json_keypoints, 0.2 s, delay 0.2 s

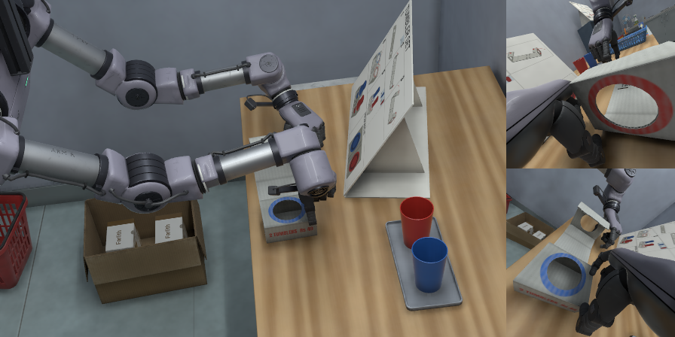R 620 -60 52, 1 -1 -100, 12 99 -1, 34, tips 16 13 111, 24 80 112, 5 44 74, -11 40 66, -27 37 59. L 628 144 18, 2 -36 -93, -60 74 -29, 33, tips 16 -13 111, 24 -80 112, 5 -43 74, -11 -40 66, -27 -38 59. Base. Camera 537 -1281 1253, -2 75 -66, 99 -8 -12
{"right": {"points": [618.9, -58.5, 171.8, 616.2, -86.2, 52.0, 622.8, -32.9, 51.6], "thumb": [15.8, 13.0, 111.2], "index": [23.8, 79.8, 112.2], "middle": [5.0, 43.7, 74.1], "ring": [-11.3, 40.2, 66.1], "little": [-27.0, 37.4, 59.1]}, "left": {"points": [626.3, 187.1, 130.3, 612.2, 164.0, 10.4, 644.1, 124.4, 26.1], "thumb": [15.7, -13.4, 111.2], "index": [23.9, -79.9, 112.1], "middle": [5.0, -43.4, 74.0], "ring": [-11.3, -40.1, 65.9], "little": [-27.1, -37.7, 59.1]}, "base": [0.0, 0.0, 0.000]}

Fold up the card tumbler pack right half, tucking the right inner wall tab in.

{"right": {"points": [615.9, -56.9, 162.7, 612.8, -88.7, 43.5, 620.0, -31.8, 41.9], "thumb": [15.2, 13.0, 111.3], "index": [24.8, 87.3, 115.0], "middle": [5.0, 43.6, 73.7], "ring": [-11.5, 39.9, 65.4], "little": [-27.5, 38.1, 58.7]}, "left": {"points": [625.2, 176.0, 132.8, 610.8, 150.7, 13.4, 642.6, 111.6, 29.6], "thumb": [15.7, -13.7, 111.3], "index": [23.9, -79.7, 112.9], "middle": [5.0, -43.4, 74.2], "ring": [-11.4, -40.1, 66.0], "little": [-27.1, -37.7, 58.6]}}
